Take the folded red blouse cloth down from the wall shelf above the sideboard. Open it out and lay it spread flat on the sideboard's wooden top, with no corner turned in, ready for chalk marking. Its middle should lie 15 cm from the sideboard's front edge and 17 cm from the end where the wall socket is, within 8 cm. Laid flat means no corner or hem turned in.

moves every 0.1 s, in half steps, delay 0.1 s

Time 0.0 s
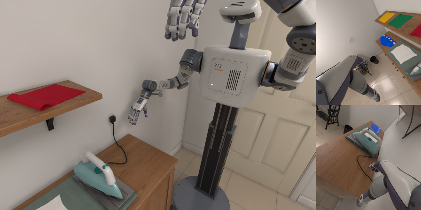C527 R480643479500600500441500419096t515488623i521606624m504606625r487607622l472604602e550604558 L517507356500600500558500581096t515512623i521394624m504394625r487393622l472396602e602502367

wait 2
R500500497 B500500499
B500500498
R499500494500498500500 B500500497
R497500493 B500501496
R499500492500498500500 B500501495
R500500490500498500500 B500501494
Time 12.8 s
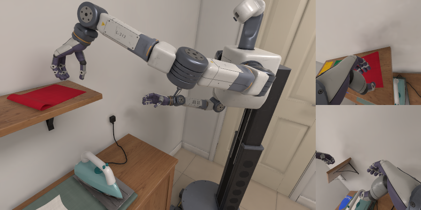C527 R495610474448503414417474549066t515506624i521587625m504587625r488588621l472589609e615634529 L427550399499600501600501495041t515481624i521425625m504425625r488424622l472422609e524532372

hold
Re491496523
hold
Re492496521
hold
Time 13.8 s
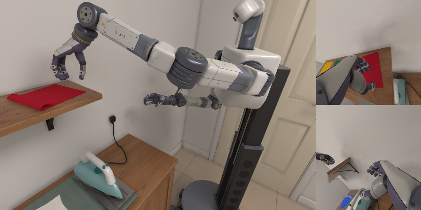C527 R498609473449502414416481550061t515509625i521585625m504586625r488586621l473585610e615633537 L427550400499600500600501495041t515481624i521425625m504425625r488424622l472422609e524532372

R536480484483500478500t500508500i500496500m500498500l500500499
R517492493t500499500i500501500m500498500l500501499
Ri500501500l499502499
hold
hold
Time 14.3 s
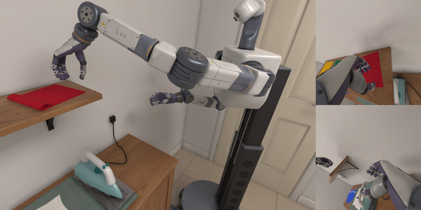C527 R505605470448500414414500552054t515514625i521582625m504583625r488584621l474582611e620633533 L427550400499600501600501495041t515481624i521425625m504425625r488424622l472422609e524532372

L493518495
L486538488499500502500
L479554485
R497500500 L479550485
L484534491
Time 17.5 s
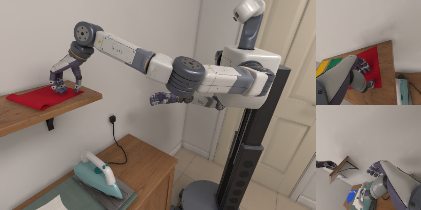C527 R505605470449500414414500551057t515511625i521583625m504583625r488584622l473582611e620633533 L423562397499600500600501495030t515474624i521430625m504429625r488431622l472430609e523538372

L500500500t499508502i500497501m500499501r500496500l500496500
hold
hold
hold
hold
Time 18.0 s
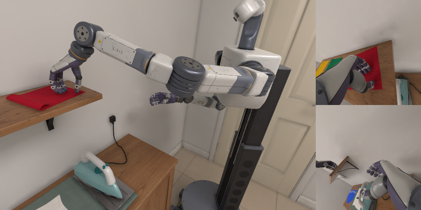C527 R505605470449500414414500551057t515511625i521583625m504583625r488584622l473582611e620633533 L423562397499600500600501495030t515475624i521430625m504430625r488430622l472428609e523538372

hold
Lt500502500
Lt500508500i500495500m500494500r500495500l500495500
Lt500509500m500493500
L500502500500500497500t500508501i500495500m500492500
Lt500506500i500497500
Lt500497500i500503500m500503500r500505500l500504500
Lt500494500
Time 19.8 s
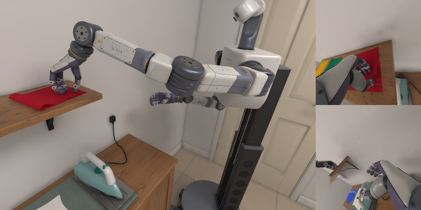C527 R505605470449500414414500551057t515511625i521583625m504583625r488584621l473582611e620633533 L423562397500600500600500495022t516469623i521433625m504431625r488433622l472431609e523538372

Lt500504500i500496500
Lt500503500
Lt500503500
Lt500501500
Li500500501m500499500
Lt500501500i500499500m500497499r500498500l500498500
Lt500504500i500496500m500493499r500495500l500495500
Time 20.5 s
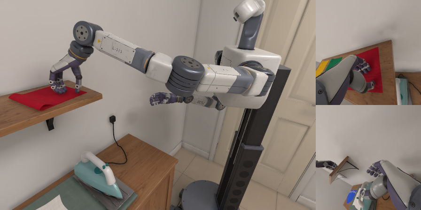C527 R505605470449500414414500551057t515511625i521583625m504583625r488584622l473582611e620633533 L423562397500600500600500495033t515477624i521429626m504430625r488429622l473428609e523538373

Li500495500m500495500
L500504500500500503500i500495500
Lt500498500i500499500r500501500l500500499
L498502499500500500500t500496500i500504500m500505500r500505500l500504500
L498504499
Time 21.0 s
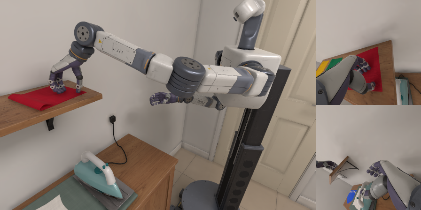C527 R505605470449500414414500551057t515511625i521583625m504583625r488584622l473582611e620633533 L423562397498600500600502495040t515480624i521425625m504424625r488425622l473424609e523538371

Lm500505500
Lt501495500m500500499r500504500l500504500
Lt501491498i500504499m500501499r500504500l500504500
Lt501489498i500505499l500504500
Li500505499m500502500r500502500
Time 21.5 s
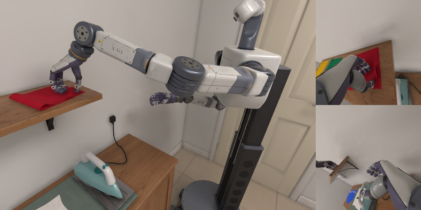C527 R505605470449500414414500551057t515511625i521583625m504583625r488584622l473582611e620633533 L423562397499600500600501495028t515472624i521430625m504429624r488432622l472430609e523538372

Ll500502500
Lt500500501r500502500l500502500
Lt500502501l500502500
Lt500503501i500500501r500502500l500502500
Lm500501501r500502500
Lt500503501
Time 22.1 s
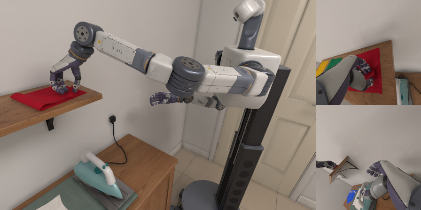C527 R505605470449500414414500551057t515511625i521583625m504583625r488584622l473582611e620633533 L423562397499600500600501495021t516468623i521433625m504431624r488435622l472433609e523538372

Ll500501500
Lm500501500r500501500l500502500
Lt500499500i500501500r500502500
Lt500495499i500504499m500503499
L500502500t500492498i500505499m500503499
Li500505499m500503499l500501500
Lt500495499
L500500500i500503499m500502500r500501500
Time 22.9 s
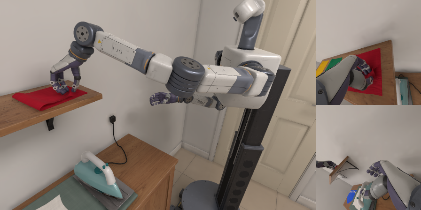C527 R505605470449500414414500551057t515511625i521583625m504583625r488584622l473582611e620633533 L423562397499600500600501495012t516463622i521437624m504435624r488438622l472436609e523538372

Ll500501500
Lt500498500i500502500m500502500r500502500l501502500
hold
Lt500499500
Lt500501500r500502500l500502500
Lt500503501m500500501
Lt500504501i500499501
hold
Lt500503501
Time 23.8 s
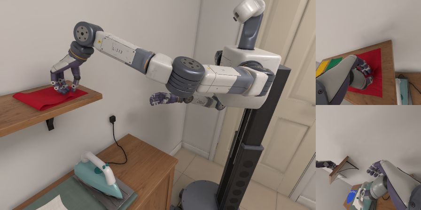C527 R505605470449500414414500551057t515511625i521583625m504583625r488584622l473582611e620633533 L423562397499600500600501495009t516463623i521439625m504437625r488442622l473440609e523538372

Lr500501500l500501500
hold
Lt500491498i500504499m500503499
L498500499t502478491i500511496m500507497
Lt504467483i499518493m500510496
Lt504472484i499516493m500509497r500501500l500501500
hold
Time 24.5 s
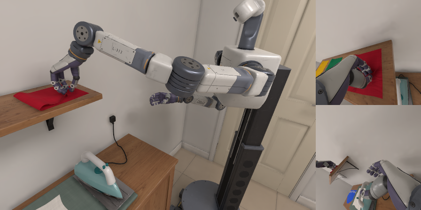C527 R505605470449500414414500551057t515511625i521583625m504583625r488584622l473582611e620633533 L423562397499600500600501495000t515456621i521443624m504442623r488443622l472441609e523538372

Lt505473485i500517493r500502500
Li501518493m501508497l500502500
L500500500t505472485r500502500
Lt505472484i500519492l500502500
L500500500m500509497r500502500
Lt503472484l500501500
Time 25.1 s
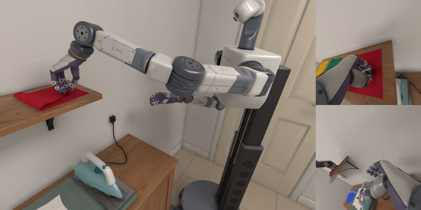C527 R505605470449500414414500551057t515511625i521583625m504583625r488584622l473582611e620633533 L423562397499600500600501495000t517455621i524443625m505442624r488446622l472444609e523538372

hold
L500494500t503471484m500509496l500501500
L500484500i495519492
L500470500m501510496r500501500
L502460501t504471483i497521491l500501500
L502466501t506471483
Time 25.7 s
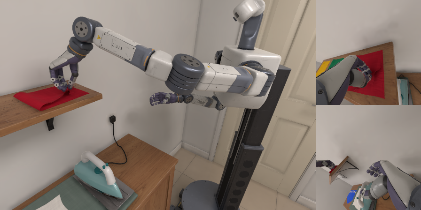C527 R505605470449500414414500551057t515511625i521583625m504583625r488584622l473582611e620633533 L423558397499600500600501495000t514454622i517441625m504443625r488447622l472445609e523537373

Lm500510495
hold
L498500499
hold
hold
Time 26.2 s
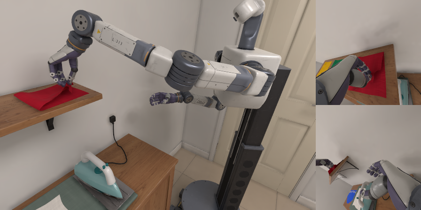C527 R505605470449500414414500551057t515511625i521583625m504583625r488584622l473582611e620633533 L423555397499600500600501495000t514454622i516441625m503443625r488448622l472446609e522534375

hold
hold
Re492498519
Re480496539
Re470492553
Re468490556
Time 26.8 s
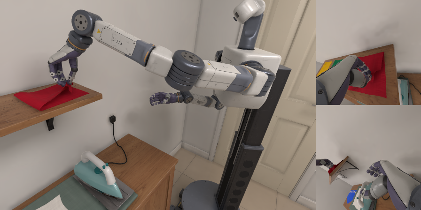C527 R505605470449500414414500551057t515511625i521583625m504583625r488584621l473582611e618633537 L423555397499600500600501495000t514454622i516441625m503443625r488448622l472446609e522534375

Re464486558
Re459482562
Re453478563
Re449474562
R495496489500502500500e451484534 L502488501
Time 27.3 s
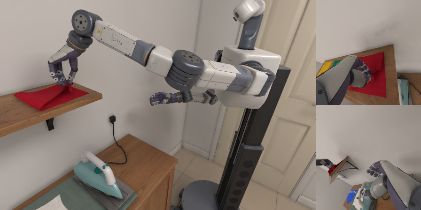C527 R505605470449500414414500551057t515511625i521583625m504583625r488584622l473582611e609629551 L423555397499600500600501495000t514454622i516441625m503443625r488448622l472446609e522534375

R487490474501508498500e456502489 L504464505
R482486460501512498500 L509444511500498503500
R478484455502512497500 L517434514500494503500
R478484455504512498500 L523428519501490506500
R478484455504514498500 L530422526500486507500
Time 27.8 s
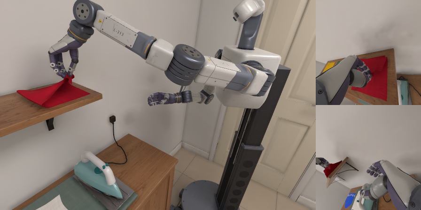C527 R501603464443501418418500557057t515511625i521583625m504583625r488584622l473582611e599630548 L424546399498600500600502496000t514454622i516441625m503443625r488448622l472446609e523530376

R478484458501514498500e466512437 L536426533499484509500
R478484458501514498500e460506442 L541432536499484509500
R478484458503512500500e462504439 L544450541500484507500
R479486456502512497500e472504432 L548470543500484507500e515482482
R483488466502510497500 L554486545500486507500
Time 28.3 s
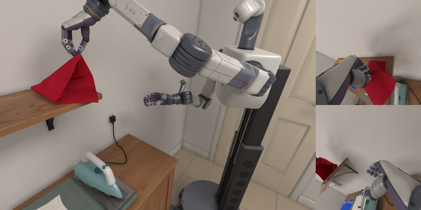C527 R496599453434504425425500566057t515511625i521583625m504583625r488584622l473582611e591632532 L433529407491600499599509509000t514454622i516441625m503443625r488448622l472446609e526523374

L555496546500486507500
L554500548500486507500
L553500550498486506500
L549504549498490506500
L542510544
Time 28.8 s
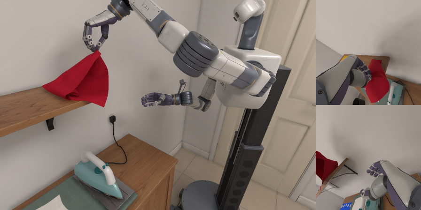C527 R493597449431505428428500569057t515511625i521583625m504583625r488584622l473582611e588633525 L446527418485599497596516521000t514454622i516441625m503443625r488448622l472446609e528521370

L532518537500498500500
L528522537
L526522536e497498508
L525522537
L519516528
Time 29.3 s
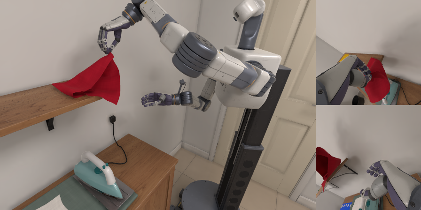C527 R493597449431505428428500569057t515511625i521583625m504583625r488584622l473582611e588633525 L454531428483598496596517524000t514454622i516441625m503443625r488448622l472446609e528522371

hold
L503502502500498500500
hold
L500500500500500500500
hold
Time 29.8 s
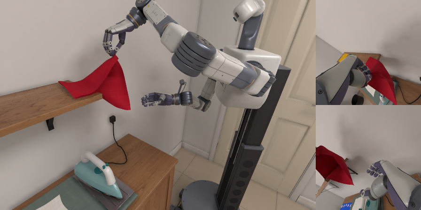C527 R493597449431505428428500569057t515511625i521583625m504583625r488584622l473582611e588633525 L457533431483598496595517525000t514454622i516441625m503443625r488448622l472446609e527522372

R500500500
R477490481500504500500
R447474453502510497500e440484436
R426466435504512498500e400466434
R425470433505512496500e379450456
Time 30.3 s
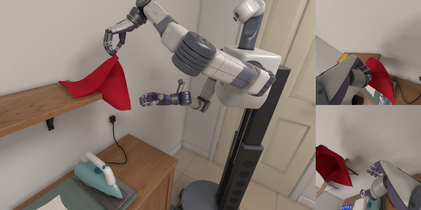C527 R491596447430505429429500570057t515511625i521583625m504583625r488584622l473582611e584632519 L457533432483598496595517524000t514454622i516441625m503443625r488448622l472446609e527522372

R433482443e386444478
R443490453501504498500e403444488
R450500460e424450490
R456502462e439454486
R468504473e459468488
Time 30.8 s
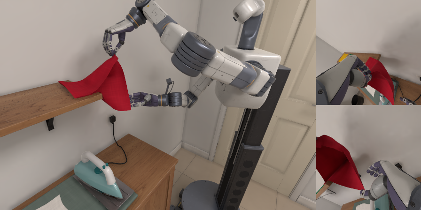C527 R473591432425508434434500575057t515511625i521583625m504583625r488584622l473582611e558619512 L457533432483598496595517524000t514454622i516441625m503443625r488448622l472446609e527522372

R483502486e482484495
Re496496499
hold
hold
hold
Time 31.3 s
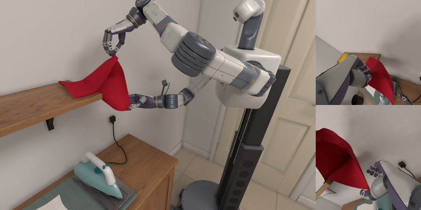C527 R468591428425508434434500575057t515511625i521583625m504583625r488584622l473582611e553615511 L457533431483598496595517524000t514454622i516441625m503443625r488448622l472446609e527522372

hold
hold
Rt500505500i500495500m500495500r500495500l499504498
Rl499504498
Ri500495500m500495500r500495500l499504498
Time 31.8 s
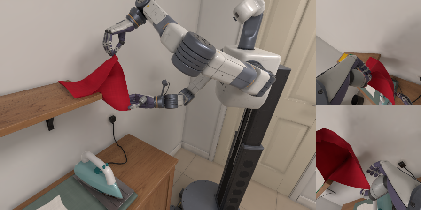C527 R468591428425509434434500575055t515512625i521582625m504582625r488583622l473582611e553615511 L457533431483598496595517524000t514454622i516441625m503443625r488448622l472446609e527522372

Rt500504500i500495500m500495500r500495500l499504498
Rt500504500i500495500m500495500r500495500l499504498
Rt500504500i500495500m500495500r500495500l499507498
Rt500504500i500495500m500495500r500495500l499508498
Rt500504500i500495500m500495500r500495500
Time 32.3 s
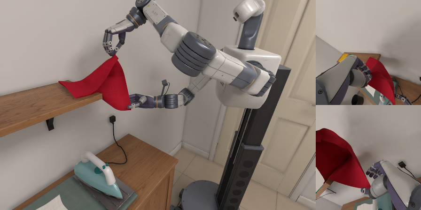C527 R468591428425509434434500575040t515519625i521574625m504574625r488574622l473583611e553615511 L457533431483598496595517524000t514454622i516441625m503443625r488448622l472446609e527522372

Rt500504500i500496500m500495500r500495500
Rt500504500i500496500m500495500r500495500
Rt500505500i500496500m500495500r500495500
Rt500505500i500496500m500495500r500495500
Rt499505500i500495500m500495500r500495500
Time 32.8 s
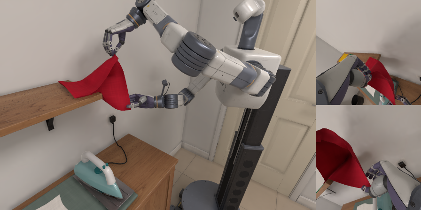C527 R468591428425508434434500575029t516524625i521568625m504567625r488567622l472590609e553615511 L457533431483598496595517524000t514454622i516441625m503443625r488448622l472446609e527522372

Rt499505500i500495500m500495500r500495500
Rt500505500i500495500m500495500r500495500
Rt500504500i500495500m500495500r499495500
Rt500505500i500495500m500495500r499495500
Rt500505500i500495500m500495500r500495500
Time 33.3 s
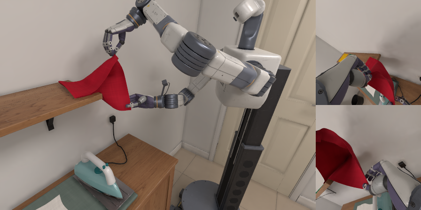C527 R468591428425508434434500575012t515532625i521560625m504558626r488559622l472590609e553615511 L457533431483598496595517524000t514454622i516441625m503443625r488448622l472446609e527522372

Rt500505500i500495500m500495500r500495500
Rt500505500i500495500m500495500r500495500
Rt500505500i500495500m500494500r500495500
Rt500505500i500494500m500494500r500494500
Rt500507499i500494498
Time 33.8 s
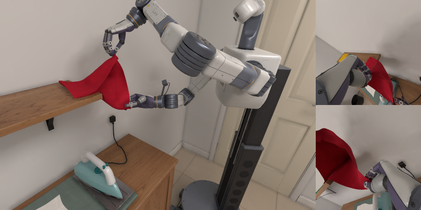C527 R468591428425508434434500575000t515538625i521554626m504552626r487552622l472590609e553615511 L457533431483598496595517524000t514454622i516441625m503443625r488448622l472446609e527522372

Rt500508499m500498499
Rt501519493i499491496m500493496
Rt503534485i498485493m501489494l501499500
Rt506544475i498478489m501487492l501498501
Rm501488493
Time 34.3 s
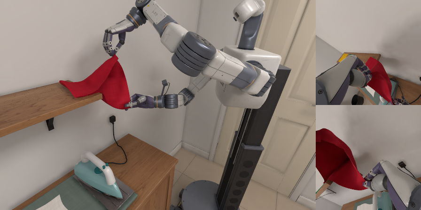C527 R468591428425508434434500575000t515537626i521549625m504548626r487547622l472590609e553615511 L457533431483598496595517524000t514454622i516441625m503443625r488448622l472446609e527522372

R499502504506500502500i495481490l500498501e488492514 L511506495500502500500
R494506513520496507500i496479489e470478540 L532522486499504502500
R489510522532492510500t505541477l500499500e467474557 L549536478500508503500
R487512525537490514500i497478489l500501500e473476559 L559542475500510503500
R490512525538490515500e481480555 L560544474502510501500
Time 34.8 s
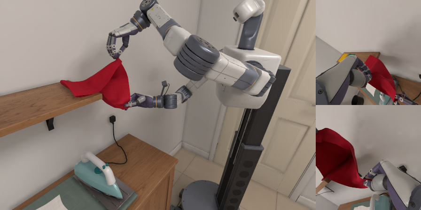C527 R467593430426513434432489573000t515540625i522550626m504548625r487547622l472587610e549612517 L462537429482598496596519522000t514454622i516441625m503443625r488448622l472446609e529524366

R491510523538490515500 L562542475500508500500
R491512523540490513500 L561542477499508502500
R488512524538490512500 L559542478499510502500
R487512522538490512500 L556544476499510502500
R486510520537490514500e481470541 L553546474500510500500
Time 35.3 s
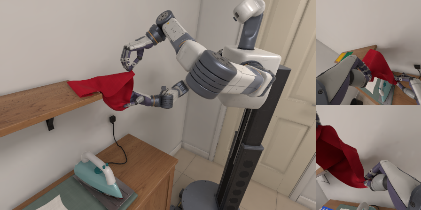C527 R465596435429525434430462560000t515541625i522550626m504548625r487547622l472588610e545607529 L475546424480598497597520515000t514454622i516441625m503443625r488448622l472446609e537531353

R483508510537490514500e477464533 L545550471502508501500
R473502500538490515500 L533558467502508501500
R464498489538490512500 L519566462499510502500
R459496481538490512500 L512572459499510502500
R459494478538490512500 L507576459499510502500e557536454
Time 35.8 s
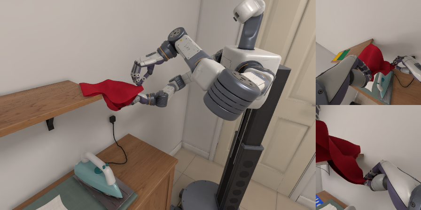C527 R461598438431537438432437538000t514541625i522550626m504549626r487547622l472588610e540599535 L486559417478598499597522507000t514454622i516441625m503443625r488448622l472446609e547540341

R459492478537490514500 L506574460502508501500e559530458
R458492480538490515500 L507574459500508503500
R458494480538490515500 L509574460500510503500
R459492478538490512500 L506572460499510502500
R457492477538492512500 L506574460499510502500
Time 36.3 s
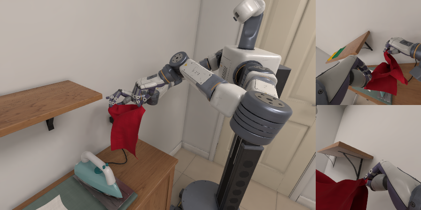C527 R449597433431549447439421506000t513542625i522550626m504550626r487547622l472588610e533588532 L488579406476597501597524499000t514454622i516441625m503443625r488448622l472446609e562548331

R457494477537492514500 L506574460500508503500
R460498477535490513500 L506572460500508503500
R466504479530492509500 L502566462500506503500
R471512479520494507500 L496558468500504500500
R476524478512498504500 L491550471500504500500
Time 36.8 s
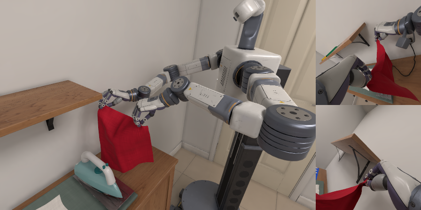C527 R439596428429557458448418477000t513543624i522550626m504551627r487547622l472588610e528578525 L489597396474597502596526492000t514454622i516441625m503443625r488448622l472446609e575552326

R481534479 L487542476
R485532482502500501500 L487534481
hold
hold
R502500501
